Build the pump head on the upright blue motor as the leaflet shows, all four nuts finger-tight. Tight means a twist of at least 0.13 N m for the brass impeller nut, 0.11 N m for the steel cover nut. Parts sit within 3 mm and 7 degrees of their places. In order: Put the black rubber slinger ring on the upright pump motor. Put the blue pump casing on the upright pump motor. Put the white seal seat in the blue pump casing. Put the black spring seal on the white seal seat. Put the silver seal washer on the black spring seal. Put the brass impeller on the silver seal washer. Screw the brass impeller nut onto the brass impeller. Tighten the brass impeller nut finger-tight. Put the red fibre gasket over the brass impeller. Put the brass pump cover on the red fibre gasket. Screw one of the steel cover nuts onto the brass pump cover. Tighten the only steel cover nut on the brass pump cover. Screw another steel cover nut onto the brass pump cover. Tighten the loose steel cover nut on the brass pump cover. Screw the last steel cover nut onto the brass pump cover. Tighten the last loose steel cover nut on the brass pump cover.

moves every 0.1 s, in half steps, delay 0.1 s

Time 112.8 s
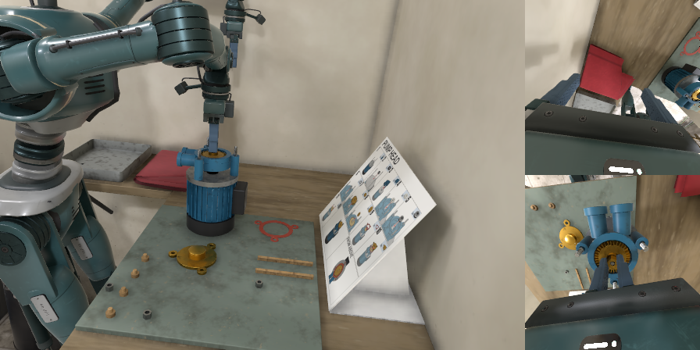C522 R476581488500600500505500600016e470511415 L480542585500600500509500400110e406488601

R503500498499614498500
R503500498499604498500
R503500498499588498500e493478508
R503500498499552498500
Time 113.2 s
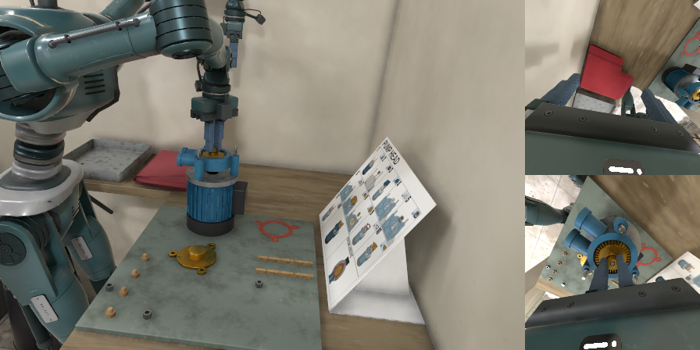C522 R476581488500600500575500566016e469507416 L480542585500600500509500400110e406488601

R503500498499520498500
hold
hold
R503500498499500498510
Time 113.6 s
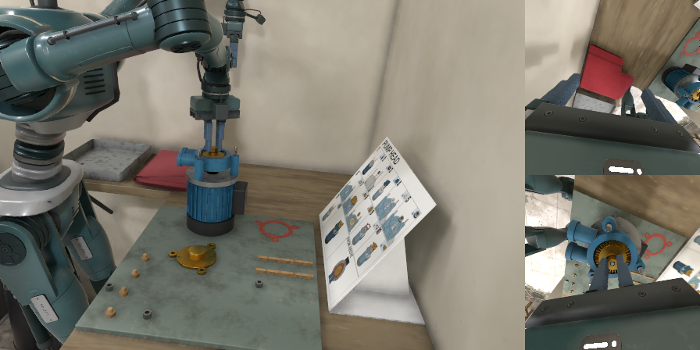C522 R476581488500600501588500547016e469505416 L480542585500600500509500400110e406488601

hold
hold
hold
R498500501500490500500
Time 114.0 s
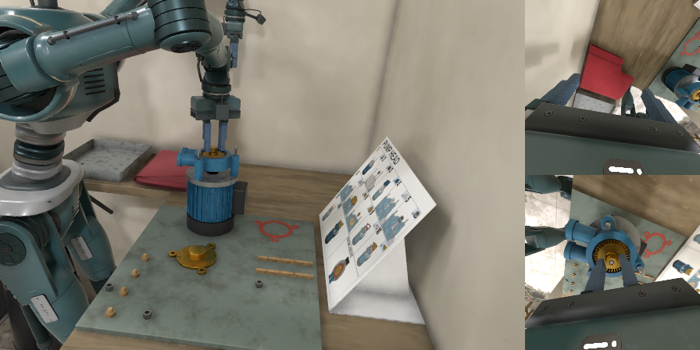C522 R477581488500600500589500546026e469505416 L480542585500600500509500400110e406488601

R498500501500452500500
R500500500498412501500
R500500500498392501500
R500500500501388502500
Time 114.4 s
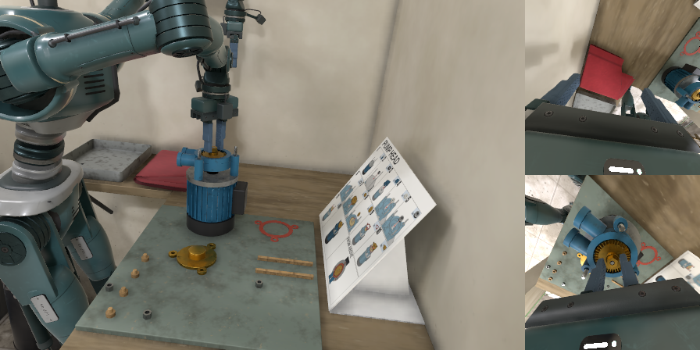C522 R477581488500600500561500579026e469507416 L480542585500600500509500400110e406488601

R500500500501388502500
R500500500500386500500
R500500500500388500500
R500500500501386502500e502510496
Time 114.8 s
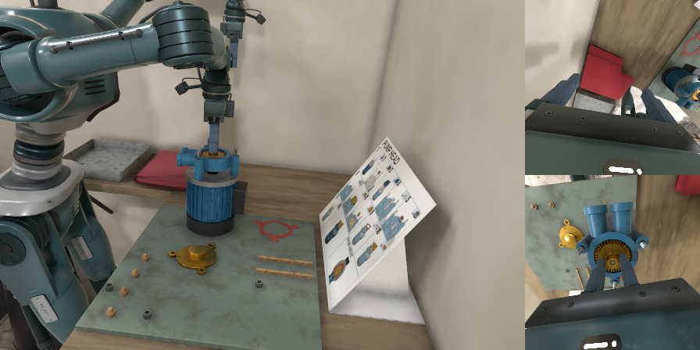C522 R477581488500600500485500599026e470512415 L480542585500600500509500400110e406488601

R500500500501386502500
R500500500500388500500
R500502500500388500500
R498500501501386502500
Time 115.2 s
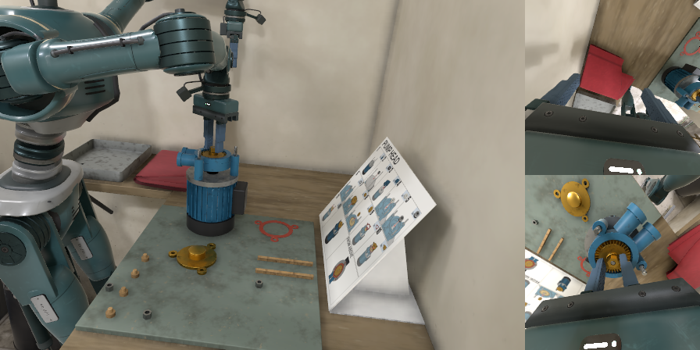C522 R477581488500600500417500556026e471514414 L480542585500600500509500400110e406488601

R500500500501386502500
R500500500500388500500
R500500500500388500500e501506502
R500500500500386500500
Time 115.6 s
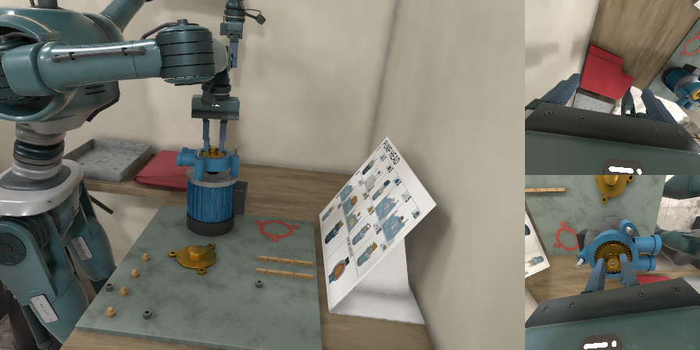C522 R477581488500600500403500478026e472518413 L480542585500600500509500400110e406488601

R500500500501388502500
R500500500501386502500
R500500500500386500500
R500500500500386500500
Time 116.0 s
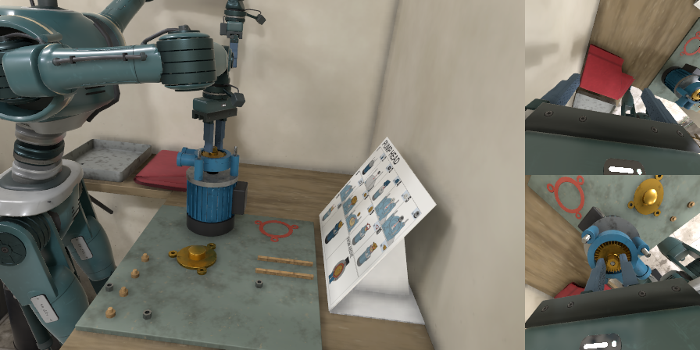C522 R477581488500600501450500413026e472520413 L480542585500600500509500400110e406488601

R500502500498386501500e501504502
R500502500498388501500
R500500500500388500500
R500500500501388502500
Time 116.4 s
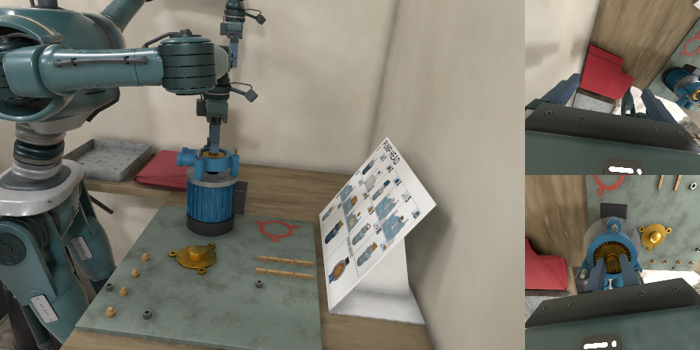C522 R477581488500600500529500404026e472522413 L480542585500600500509500400110e406488601

R500498500501398502500
R500500500500412500484
R500500500500448500500
R500500500500480500500
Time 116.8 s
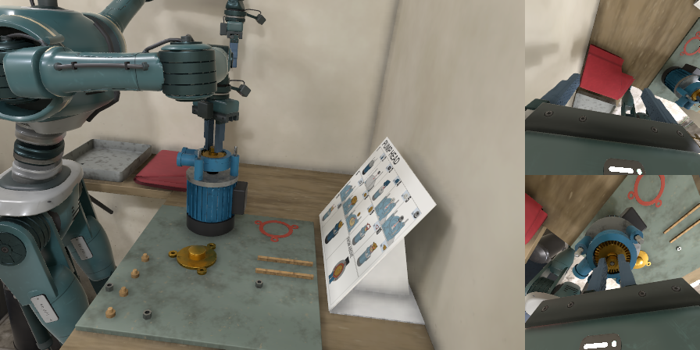C522 R477581488500600500583500444017e473524413 L480542585500600500509500400110e406488601

hold
R500500500500508500500
R500500500500548500493
R500500500500590500500e498486501
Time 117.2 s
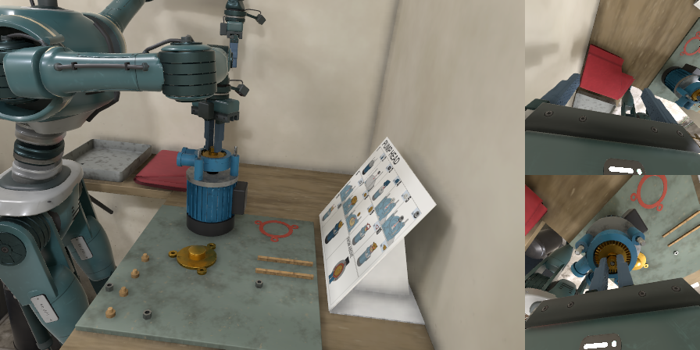C522 R476581488500600500582500443016e473524413 L480542585500600500509500400110e406488601

R500500500499610498500
R500500500499614498500
R500500500499616498500
R500500500500616500500
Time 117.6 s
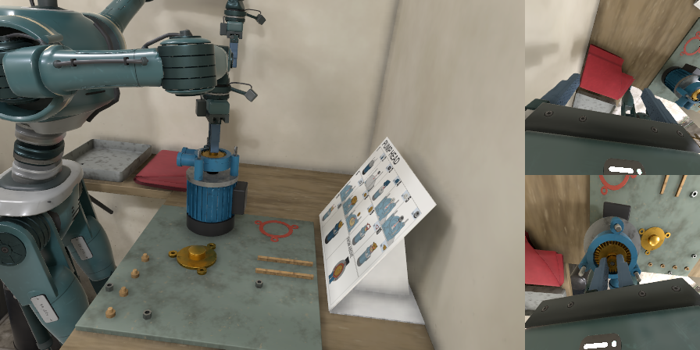C522 R476581488500600500517500402016e472522413 L480542585500600500509500400110e406488601

R500500500499618498500
R500500500499616498500e498486501
R500500500499618498500
R500500500499616498500
